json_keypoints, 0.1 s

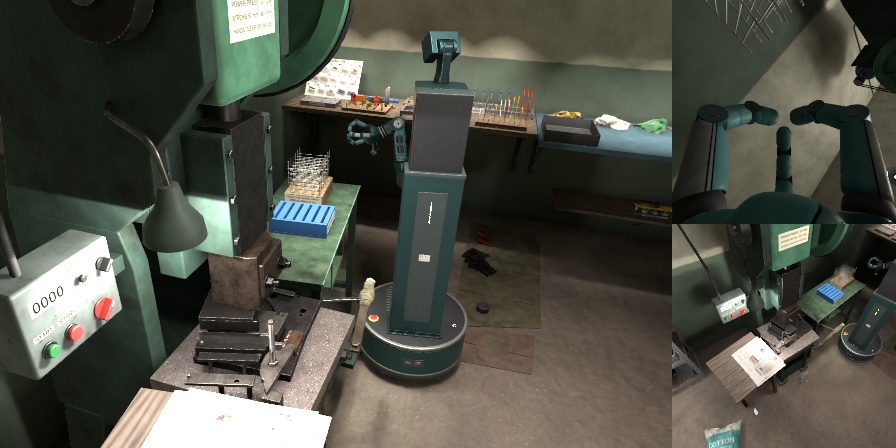R 226 375 1069, -39 91 12, -30 -24 92, 16, tips 0 -16 137, 14 8 137, -14 8 136. Base. Camera -1938 211 1754, 88 8 -47, 11 -99 3
{"arm": {"points": [272.7, 265.0, 1054.7, 231.4, 379.1, 1051.9, 220.6, 370.3, 1085.2], "thumb": [0.0, -16.2, 136.6], "index": [14.3, 8.3, 136.9], "middle": [-14.1, 8.1, 136.4]}, "base": [0.0, 0.0, 0.000]}

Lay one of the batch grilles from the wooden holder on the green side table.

{"arm": {"points": [273.0, 265.9, 1054.5, 231.3, 379.8, 1051.4, 220.4, 371.0, 1084.7], "thumb": [0.0, -16.3, 136.6], "index": [14.0, 8.7, 136.9], "middle": [-13.8, 8.5, 136.5]}}
